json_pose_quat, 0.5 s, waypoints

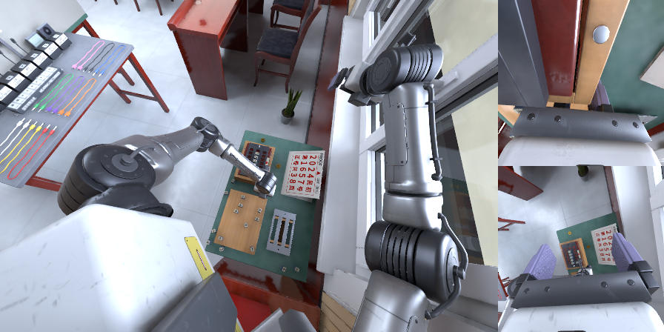R 633 206 517, 35 45 -82, 57 -80 -19, 94. L 362 173 17, 1 -1 -100, 63 -78 1, 26. Base. Head 57 68. Camera 191 48 874, 20 31 -93, 84 -54 0
{"right": {"position": [0.633, 0.206, 0.517], "rotation": [0.176, -0.916, -0.267, -0.240], "gripper": 0.094}, "left": {"position": [0.362, 0.173, 0.017], "rotation": [0.005, 0.942, 0.335, 0.001], "gripper": 0.026}, "base": [0.000, 0.000, 0.000], "head": [0.998, 1.188]}

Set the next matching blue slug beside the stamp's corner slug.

{"right": {"position": [0.633, 0.206, 0.518]}, "left": {"position": [0.358, 0.171, 0.027], "gripper": 0.007}}
